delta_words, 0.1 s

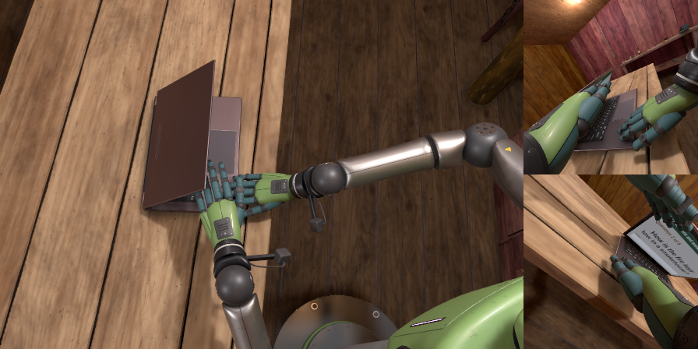R 59 1102 363, -17 98 1, -98 -17 3, 33, tips 56 104 74, 27 145 95, 4 157 98, -18 146 96, -40 123 85. L -18 992 329, 2 84 54, 31 51 -80, 30, tips 56 -104 74, 27 -143 97, 4 -154 102, -17 -143 101, -37 -118 91. Camera 1917, 5 92 38, 100 -5 0

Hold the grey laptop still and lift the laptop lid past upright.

R right 8 down 14 tipright 4 close 15t500500500i501497501m500485516r501493508l500499499 L left 22 up 22 away 5 ccw 4 tipleft 3 close 1t500500500i500501501r500497496l497494493
